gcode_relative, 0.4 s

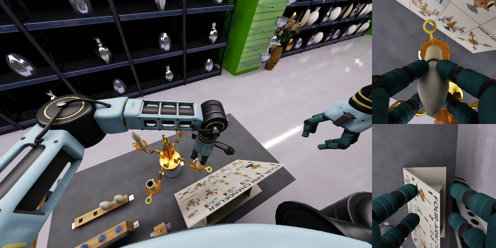R 275 -469 400, 0 0 -100, -96 -27 0, 33, tips 18 -25 131, 19 24 131, -19 24 131, -19 -24 131. L 337 -116 280, 2 2 -100, -76 65 0, 6, tips 19 10 129, 19 -13 130, -19 -11 130, -19 10 131. Base. Head -10 50. Camera 128 -16 736, 63 -11 -77, -17 -98 0

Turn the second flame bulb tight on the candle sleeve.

T1 G91 G1 X0.0 Y0.0 Z0.0 A0.0 B0.0 C0.0 S33.2
T2 G91 G1 X0.4 Y0.5 Z0.2 A0.0 B-0.1 C-4.1 S0.0
T2 M100 (thumb) 0.7 -0.2 -0.4
T2 M100 (index) 0.0 -1.8 1.0
T2 M100 (middle) 0.0 -0.8 0.5
T2 M100 (ring) 0.0 0.9 0.2
